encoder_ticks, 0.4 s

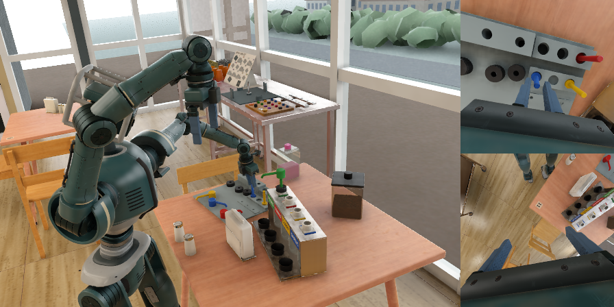R joints 155 7 -126 52 -27 115 -142, 406 -94 1466, 0 0 -100, 0 100 0, 110. L joints 63 97 -96 77 96 -51 -151, 290 684 908, 11 12 -99, 76 -65 1, 25. Torso joints 481. Base. Camera 788 -996 1804, -31 87 -38, 95 30 -8
3808,2128,620,2642,1739,3357,438,110,2767,3149,959,2925,3145,1470,335,25,481,0,0,2048

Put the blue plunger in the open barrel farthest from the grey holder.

3807,2128,620,2642,1739,3357,437,110,2753,3131,942,2909,3157,1500,331,17,481,0,0,2048
